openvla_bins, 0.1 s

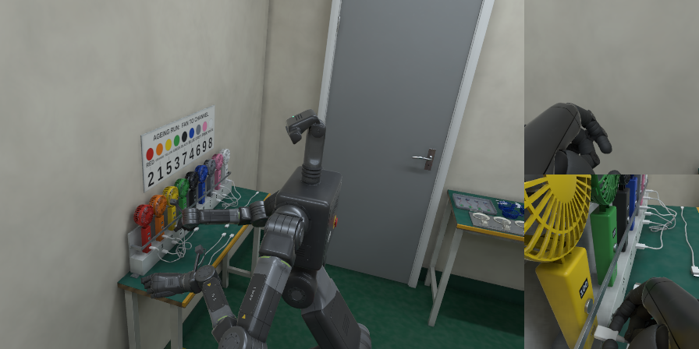R -391 253 1781, -62 61 49, 36 -33 87, 0, tips 18 35 106, 19 56 107, 7 44 70, -10 40 63, -21 40 56. L -368 371 1297, -58 38 72, 81 20 55, 9, tips 17 -30 107, 18 -65 108, 7 -44 74, -10 -40 66, -21 -39 59. Base. Camera 1023, 7 -92 -38

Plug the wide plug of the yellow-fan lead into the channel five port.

127 128 128 123 131 130 0 128 128 128 128 128 128 128 128 127 128 128 127 129 129 127 128 128 128 128 128 128 24 128 128 128 128 128 128 128 128 128 128 128 128 128 128 128 128 128 128
